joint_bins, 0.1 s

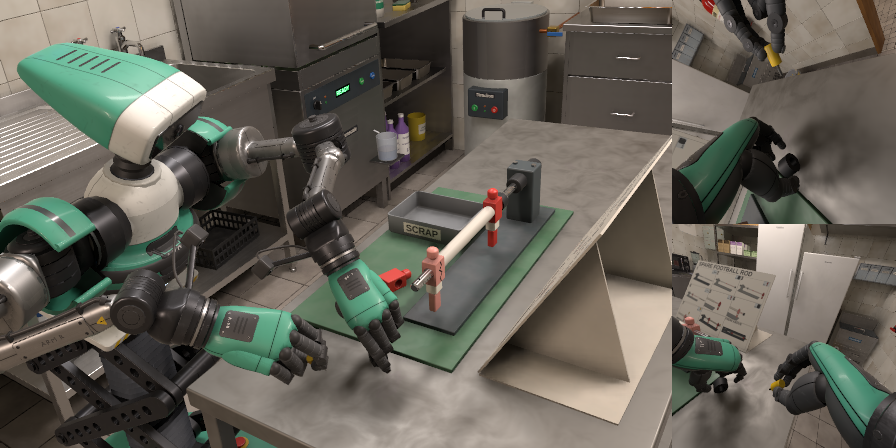R joints 107 78 -72 108 92 -46 38, 613 -254 114, 24 50 -83, 96 1 28, 6, tips 16 36 124, 24 57 126, 6 57 125, -10 43 56, -22 42 51. L joints 120 5 -93 74 73 -64 27, 636 -118 23, 18 19 -96, -74 68 0, 29, tips 15 -17 124, 15 -77 125, 6 -43 73, -10 -40 64, -22 -39 56. Torso joints 117. Base. Camera 1001 -807 647, -45 76 -46, 88 46 -10

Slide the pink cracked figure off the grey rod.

128 128 128 128 128 128 128 0 128 128 128 128 128 128 128 128 128 128 128 128 128 128 128 132 129 132 125 133 124 127 77 128 128 128 128 128 128 128 128 129 128 128 128 128 128 129 128 128 128 128
